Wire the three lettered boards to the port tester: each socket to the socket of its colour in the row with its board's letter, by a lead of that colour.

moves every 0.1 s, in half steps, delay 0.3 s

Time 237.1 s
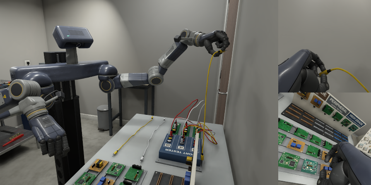C515 R436591382500600500583500444010t517529607i518564608m507543574r490541566l479539560e342572394 L584512432531570436469571563000t515462605i519443608m506455563r490458556l478458551e527550524

L498496501
L497492503
L497484503
L497476500
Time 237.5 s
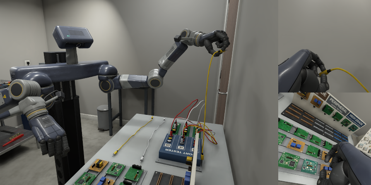C515 R436591382500600500583500444010t517529607i518564608m507543574r490541566l479539560e342572394 L584512432531570436469571563000t515462605i519443608m506455563r490458556l478458551e526553518

L496468498
L492462496
L482458494
L471458493
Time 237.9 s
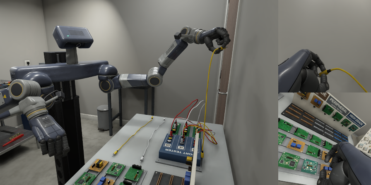C515 R436591382500600500583500444010t517529607i518564608m507543574r490541566l479539560e342572394 L584509432531571436469571563000t515462605i519443608m506455563r490458556l478458551e525550517

L452468496
L436482498500502500500
L423494504500504500500
L414500509
